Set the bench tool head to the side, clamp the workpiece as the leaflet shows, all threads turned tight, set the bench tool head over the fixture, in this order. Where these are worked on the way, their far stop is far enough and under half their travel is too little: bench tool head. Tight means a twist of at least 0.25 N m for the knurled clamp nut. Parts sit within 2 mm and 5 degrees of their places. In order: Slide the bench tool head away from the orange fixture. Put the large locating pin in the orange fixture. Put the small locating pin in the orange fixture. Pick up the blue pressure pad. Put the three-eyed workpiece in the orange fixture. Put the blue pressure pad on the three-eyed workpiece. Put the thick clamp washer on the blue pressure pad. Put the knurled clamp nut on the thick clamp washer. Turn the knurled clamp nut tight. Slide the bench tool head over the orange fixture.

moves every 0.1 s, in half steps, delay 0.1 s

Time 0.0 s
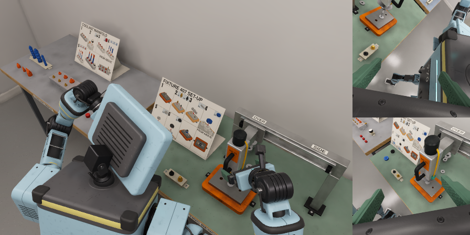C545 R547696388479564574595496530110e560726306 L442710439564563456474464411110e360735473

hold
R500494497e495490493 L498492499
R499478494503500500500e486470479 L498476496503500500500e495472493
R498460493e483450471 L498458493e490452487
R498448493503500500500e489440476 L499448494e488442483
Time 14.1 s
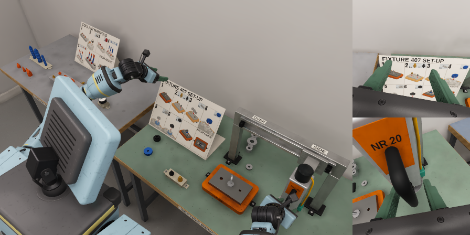C545 R598748382560562551565500424046e531713285 L472709530556559558565512425072e378707474

R450458466502498501500 L397516471503530528500
R427472475502494501500 L394514471503530528500
R415508502499490502500e482492475 L392516473503530528500
R413536524497490503500 L394518477503528528500
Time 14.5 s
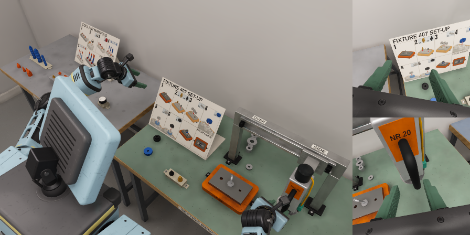C545 R586743377559562553567500426046e526709277 L448712524554569548543526414072e356709478

R416546532497490503500 L394518477503528528500
R418550533497488503500 L394512474503530528500
R416550535499488502500 L392514473503530528500
R417548540499488502500 L392516473503530528500
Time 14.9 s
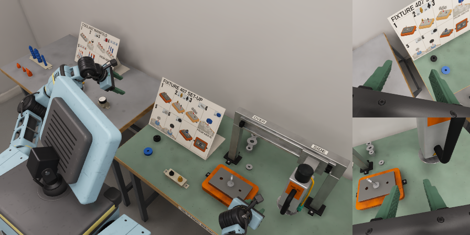C545 R567753384553563556573500431046e526710277 L425715519548579539517535408072e337710477

R419544547499486502500 L391516474503528528500
R423540555499486502500 L393516476503528528500
R425538562499484502500 L393514476503530528500
R428534568500484500500 L391514477504530527500
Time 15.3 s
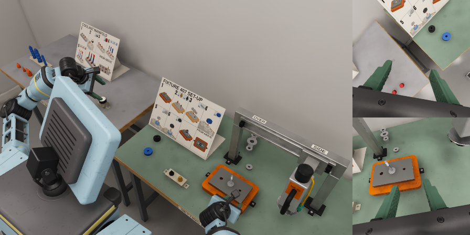C545 R549763396546564561579500439046e531715285 L402719513538587532489538408072e321710472

R430530569500484500500 L390514476504528527500
R431528570500484500500e523538576 L391514474503528528500
R431530570500484500500 L393514476501528527500
R431530570500486500500 L391514477501528527500
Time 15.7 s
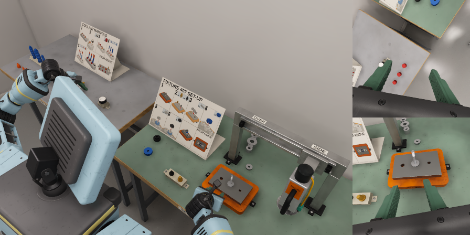C545 R534770411539564566586500450046e536724300 L378722508526593527462536415072e306710464

R430532569500486500500 L391516477503528528500
R431528570500484500500 L391512477504528527500
R430530569500484500500 L396512478504528527500
R430530569500484500500 L431508486503518518500
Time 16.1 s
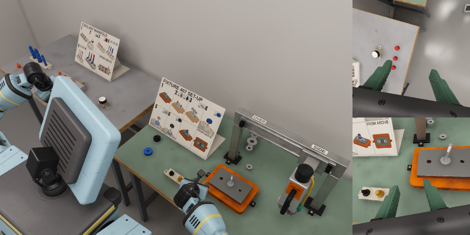C545 R518777427531565570592500460046e538734319 L353725503513596526438528427072e292710453

R431532567500484500500 L474504494499506507500
R439538558500490500500
R446542543502494501500
R452544533 L502500501500500500500
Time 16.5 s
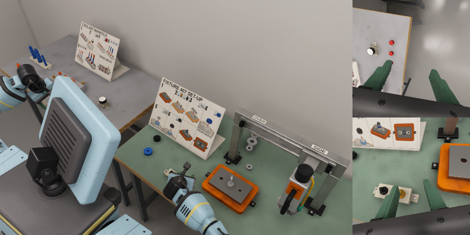C545 R504785441524565572595500469046e535743336 L347726501508596525432524430072e288710448

R454546527 L500498500
R470532517500500500500e484518531
Re497502513 L500500500
R502500501
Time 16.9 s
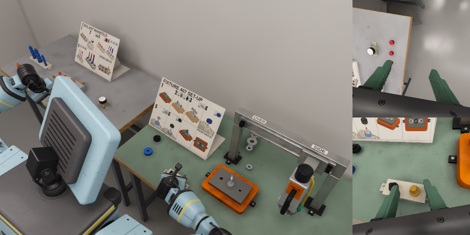C545 R496793446523565573595500469046e530750345 L347726501508596525432524430072e288710448

hold
hold
hold
R504520511
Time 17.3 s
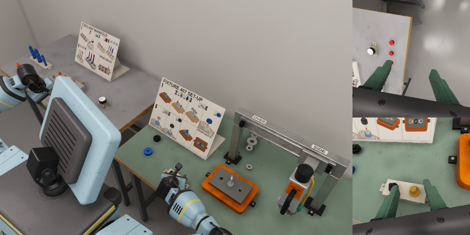C545 R496792446523565573595500470046e530750345 L347726501508596525432524430072e288710448

R509540520
R507542516
R503530505
R500516500
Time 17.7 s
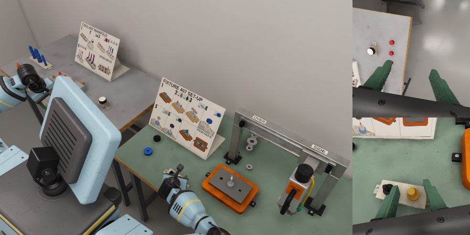C545 R498800449523565573595500469046e528752346 L347726501508596525432524430072e288710448

hold
hold
hold
R500500500500500500460
R500500500500500500460
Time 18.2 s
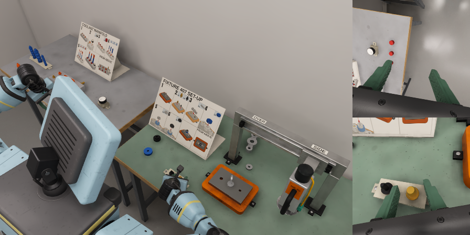C545 R498801449523565573595500469046e528753346 L347726501508596525432524430072e288710448

R500500500500500500460
R500500500500500500473
hold
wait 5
R500488500
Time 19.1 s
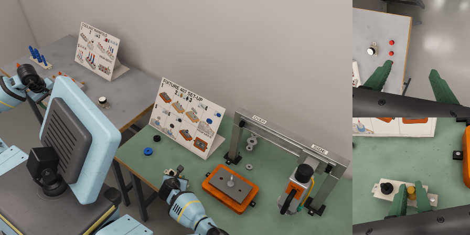C545 R498801449523565573595500469017e528753346 L347726501508596525432524430072e288710448

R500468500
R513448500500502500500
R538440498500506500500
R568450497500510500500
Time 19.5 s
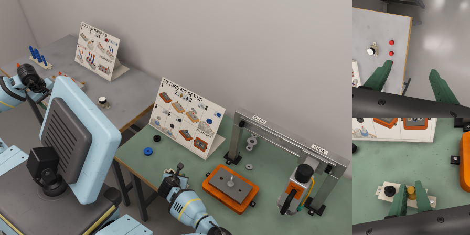C545 R499795449524565573595500469017e529750346 L347726501508596525432524430072e288710448

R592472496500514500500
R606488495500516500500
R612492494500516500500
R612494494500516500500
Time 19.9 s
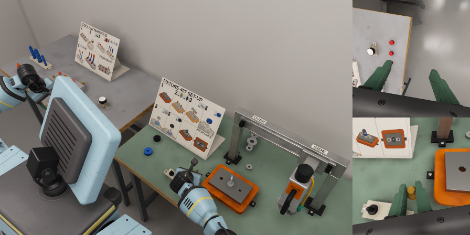C545 R517787448531565570592500460017e534743340 L347726501508596525432524430072e288710448

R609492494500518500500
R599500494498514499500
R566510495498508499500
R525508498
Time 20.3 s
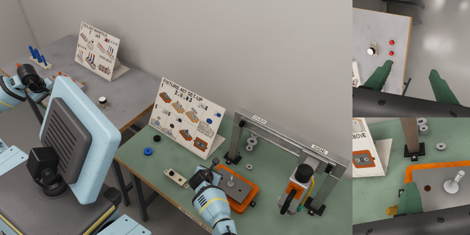C545 R541786446539565566586500449000e536739336 L347726501508596525432524430072e288710448

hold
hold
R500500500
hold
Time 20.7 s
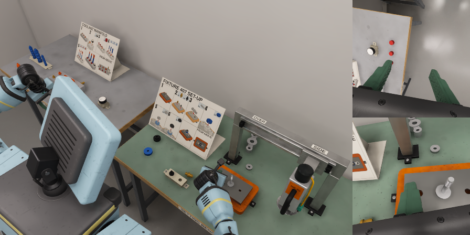C545 R544787446540565565585500448000e536739335 L347726501508596525432524430072e288710448

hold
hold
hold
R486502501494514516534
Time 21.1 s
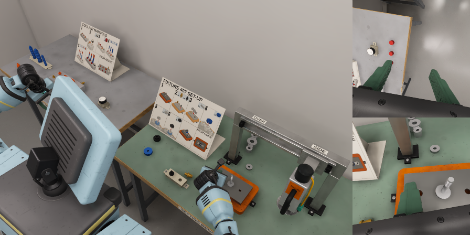C545 R545787446540565565585500448000e536739336 L347726501508596525432524430072e288710448

R472502503488528529500
R468500504487532534500
R469502503486534535500
R467502502486534535500
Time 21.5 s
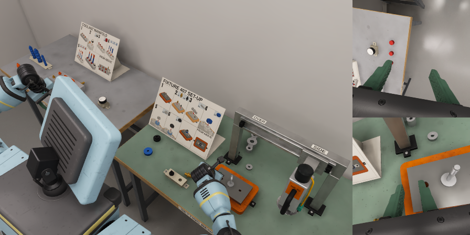C545 R540787447537576554575511434034e535739342 L347726501508596525432524430072e288710448

R466502503486534535500
R466504506486534535500
R466506506486532535500
R469508506486532535500
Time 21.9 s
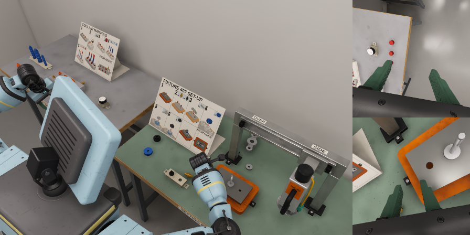C545 R532788447526589537550521416034e532740351 L347726501508596525432524430072e288710448

R472510505486532535500
R474512507486532535500
R474514507487534534500
R472516508487534534500
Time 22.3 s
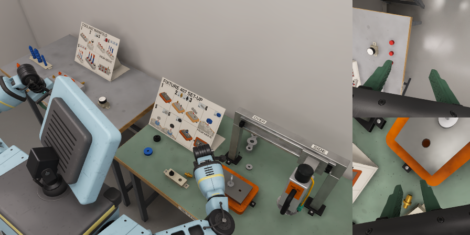C545 R526790449507597524522522405034e528741359 L347726501508596525432524430072e288710448

R474516509486532535500
R474514509486532535500
R474514509487534534500
R475514511489534535500
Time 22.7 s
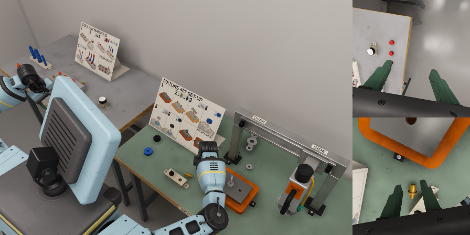C545 R520794451485598514492513401034e524744366 L347726501508596525432524430072e288710448

R475516511489530532500
R477530509492520522500
R478538508497510510500
R486526504
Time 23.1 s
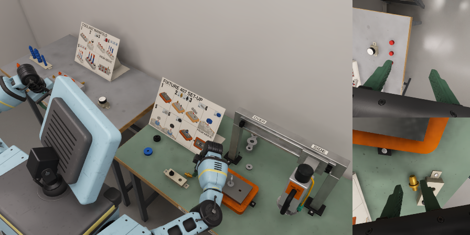C545 R514798453466593512469501405034e519747371 L347726501508596525432524430072e288710448

hold
hold
hold
R494514501
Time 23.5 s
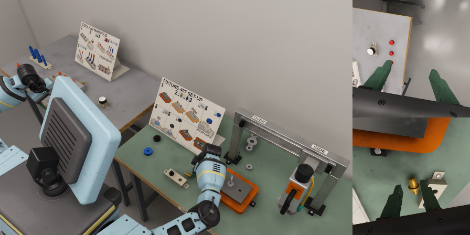C545 R513802454465593512467500405034e518748371 L347726501508596525432524430072e288710448

R489528501
R489528501
R492520501
R493516502
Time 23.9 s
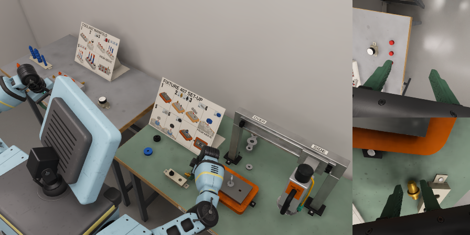C545 R511806454465593512468500405034e517750371 L347726501508596525432524430072e288710448

R493514502
R496508502
R500504500
hold
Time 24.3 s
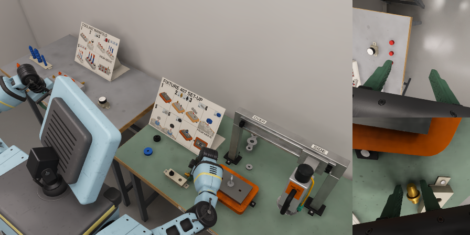C545 R510809454465593512468500405034e515752372 L347726501508596525432524430072e288710448

hold
R500500500500498500466
R500502500
hold
hold
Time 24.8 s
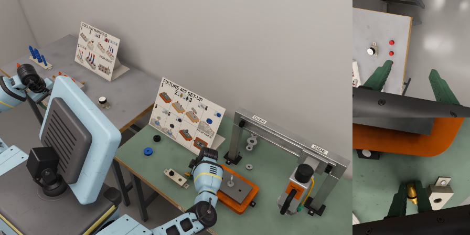C545 R510809454465593512468500405017e515751372 L347726501508596525432524430072e288710448

hold
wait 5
R498492499
R500474497
R506458499502498491500e519478493
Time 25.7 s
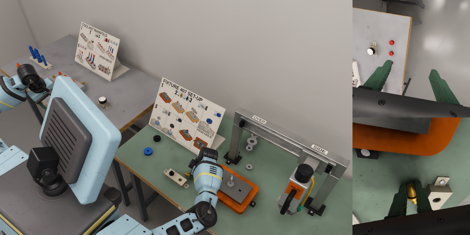C545 R509808454465593512468500405017e515751372 L347726501508596525432524430072e288710448

R513458497506490477500
R515462494510484466500
R518464494511482462500
R521466494511482462500
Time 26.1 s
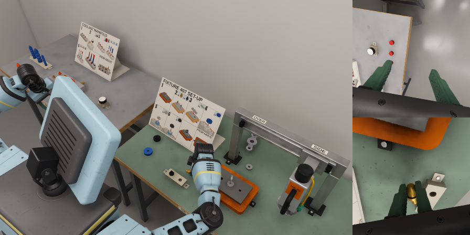C545 R512799453482597515477511403017e520747368 L347726501508596525432524430072e288710448

R522466495512482461500
R524470494512480461500
R526476493511480459500
R528480495511482459500
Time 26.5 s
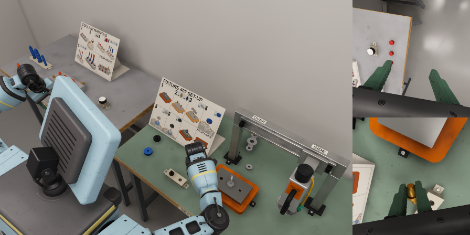C545 R517792452510597523497524403017e525743364 L347726501508596525432524430072e288710448

R527484496512482461500
R527490496512482461500
R527492496512482461500
R528492495512482461500
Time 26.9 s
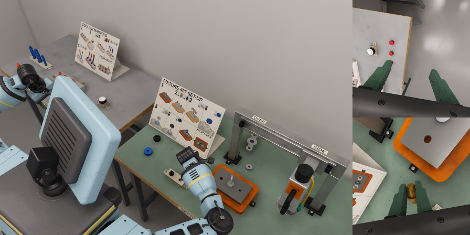C545 R523789451535587534519529406017e528741359 L347726501508596525432524430072e288710448

R528492495512480461500
R529492493511482459500
R529492493511482459500
R527492496512480461500
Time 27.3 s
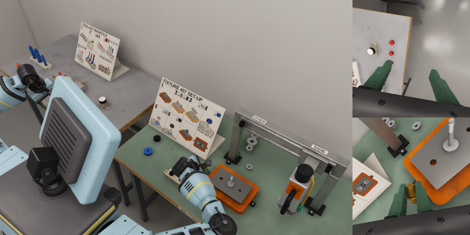C545 R530787449554570547541528413017e531741354 L347726501508596525432524430072e288710448

R526494493513482459500
R526492493513482459500
R525490495512480461500
R524490496512482461500
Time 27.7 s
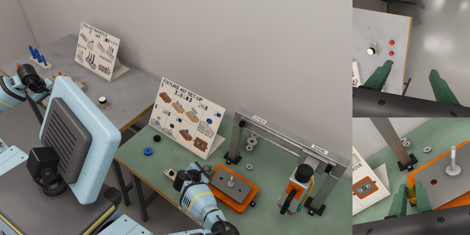C545 R536785448564546562561519423017e532742347 L347726501508596525432524430072e288710448

R524492494513482459500
R524494494512482461500e505502475
R524498494511484465500
R531508494508488475500
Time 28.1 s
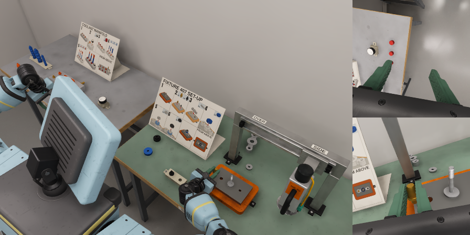C545 R541783447565520574574505433017e534744341 L347726501508596525432524430072e288710448

R538526492
R531526494
R515514497500500500500
hold
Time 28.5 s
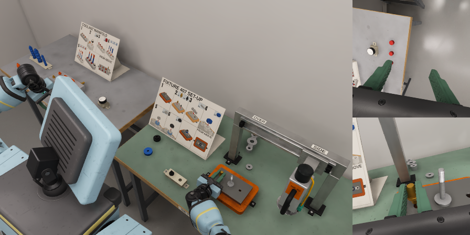C545 R548788446563514576577500436017e534745338 L347726501508596525432524430072e288710448

hold
R498500499
R498504499
R498508499500498500500
R498510499
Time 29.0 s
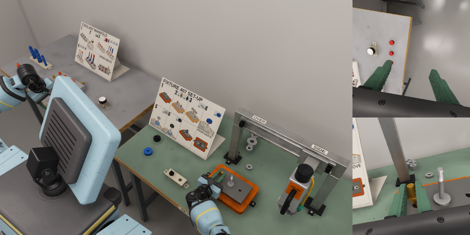C545 R548788445563514576577500436017e533745338 L347726501508596525432524430072e288710448

R500510497
R500510500
R499510502
R499510502
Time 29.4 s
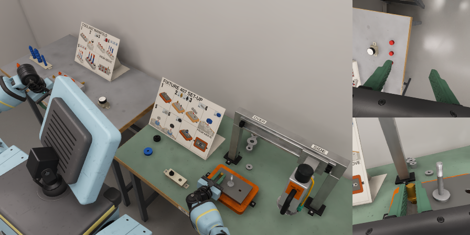C545 R548791445562514577578500437017e533746338 L347726501508596525432524430072e288710448

R500510500
R498510499
R498510499
R500512500
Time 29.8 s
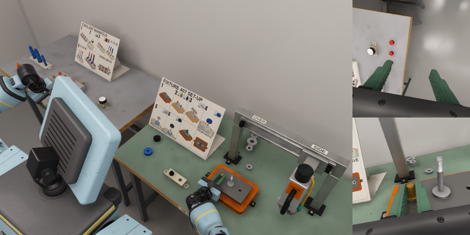C545 R548793445562514577578500437017e532748339 L347726501508596525432524430072e288710448

R499510502
hold
hold
R502502501500500500500
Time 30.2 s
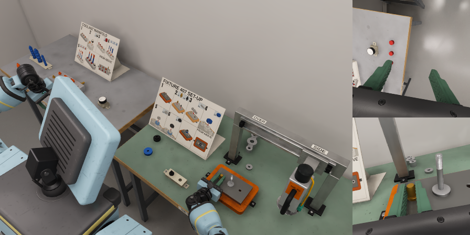C545 R548794445563513577577500437017e532748339 L347726501508596525432524430072e288710448

R500502500499500502500
hold
hold
hold
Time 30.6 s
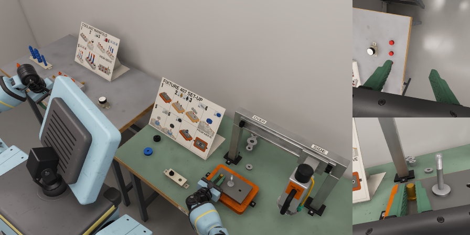C545 R548794445563513577577501437017e532748339 L347726501508596525432524430072e288710448

hold
R499502502497500500521
hold
hold
hold
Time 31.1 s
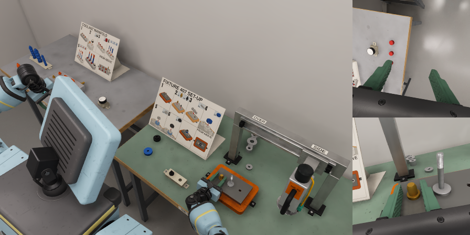C545 R547794445563514577577500437038e532748339 L347726501508596525432524430072e288710448

hold
hold
R500498497
R486480486
R466460472499498502500
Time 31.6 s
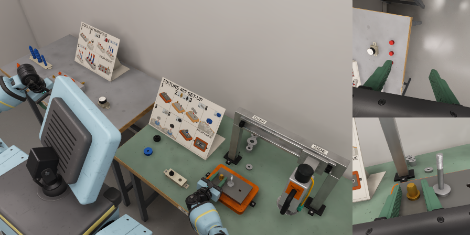C545 R547793445563514577577500437038e532748339 L347726501508596525432524430072e288710448

R443464481491490505500
R424482504478480510500
R412496521471476513500
R406502526470474514500e506470531
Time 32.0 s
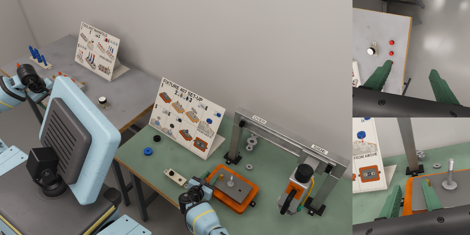C545 R533787443554526580583498445038e535743335 L347726501508596525432524430072e288710448

R404504527469472516500
R404500527469472516500
R404502524470472514500
R405502523470474514500
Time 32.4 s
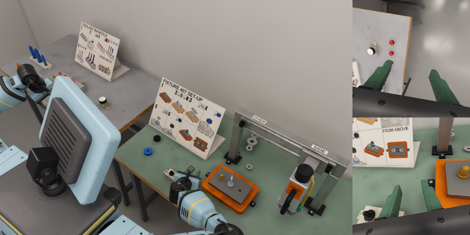C545 R512787449532550581593497464038e535737343 L347726501508596525432524430072e288710448

R411508519474478512500
R419514516482484509500
R427522512491492505500
R437526510
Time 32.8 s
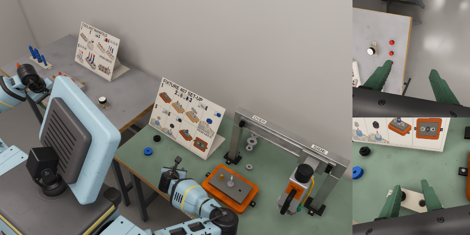C545 R493790453517564575598500479038e533733355 L347726501508596525432524430072e288710448

R458520507
hold
hold
hold
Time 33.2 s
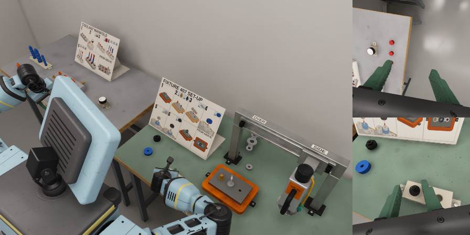C545 R485793454516565575598500479038e529737361 L347726501508596525432524430072e288710448

hold
hold
R503520513
R506536524
R505538519
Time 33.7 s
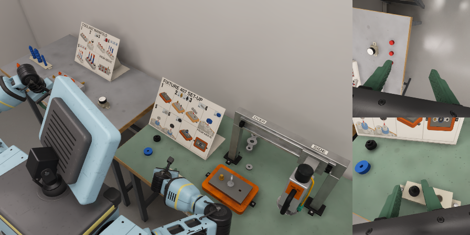C545 R486795455516565575598500479038e528738361 L347726501508596525432524430072e288710448

R501530508e492510506
R500518500
hold
hold
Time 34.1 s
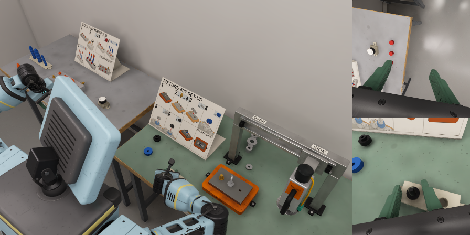C545 R486801458516565575598500479038e526740363 L347726501508596525432524430072e288710448

hold
R500500500500500500462
hold
hold
hold
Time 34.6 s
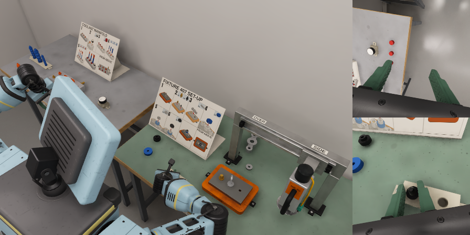C545 R486801458516565575598500479016e526741363 L347726501508596525432524430072e288710448

hold
hold
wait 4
R499490502
R499474502
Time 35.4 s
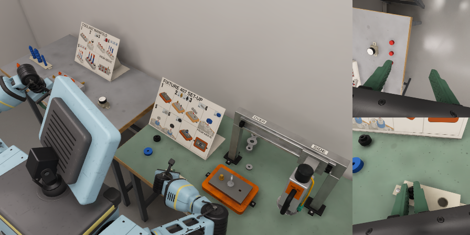C545 R486801458516565574598500479010e526741363 L347726501508596525432524430072e288710448

R508452496500502500500
R522438490500504500500
R545444477500508500500
R572472464500514500500
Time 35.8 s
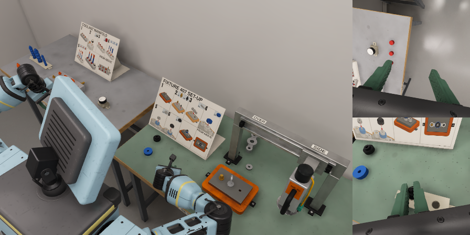C545 R489790456518564574597500477010e529735362 L347726501509596525432524430072e288710448

R588492457500518500500
R591496456500518500500
R590496455500518500500
R590496455500518500500
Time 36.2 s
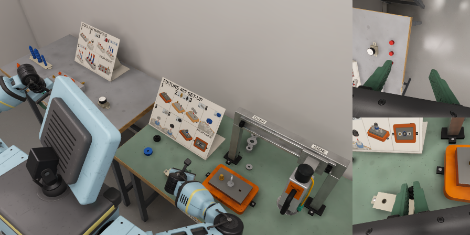C545 R509787447527565571593500464010e535731349 L347726501508596525432524430072e288710448

R591498453500518500500
R591498453500518500500
R591496453498518499500e509480445
R591496453498518499500e507480448
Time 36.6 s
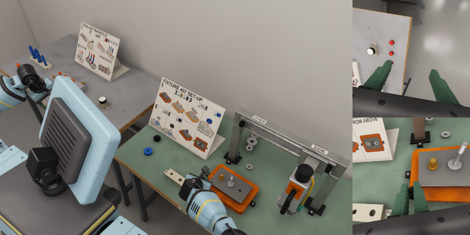C545 R529787436537565567587500452010e539728334 L347726501509596525432524430072e288710448

R591496456500518500500e505486450
R593498458500518500500e503488456
R594496472500516500500
R595494496
